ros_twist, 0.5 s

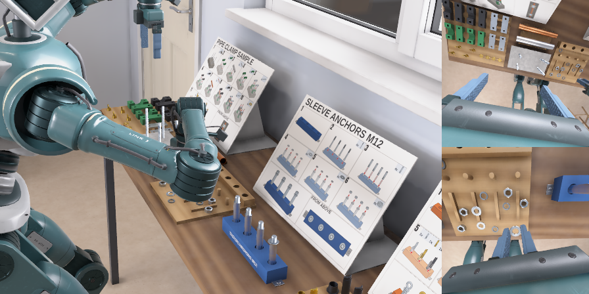R 374 -141 838, -1 -1 -100, 22 -98 1, 22. L 402 253 1088, 0 0 -100, 0 -100 0, 110. Base. Camera -84 -1330 1547, 38 82 -42, 92 -40 4

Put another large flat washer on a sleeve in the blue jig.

right_twist: {linear: {x: 0.074, y: -0.200, z: 0.082}, angular: {x: 0.01, y: -0.01, z: -0.42}}
right_gripper: {position: 0.000}
left_twist: {linear: {x: 0.000, y: 0.000, z: 0.000}, angular: {x: 0.00, y: 0.00, z: 0.00}}
left_gripper: {position: 0.110}
cmd_vel: {linear: {x: 0.000, y: 0.000}, angular: {z: 0.000}}
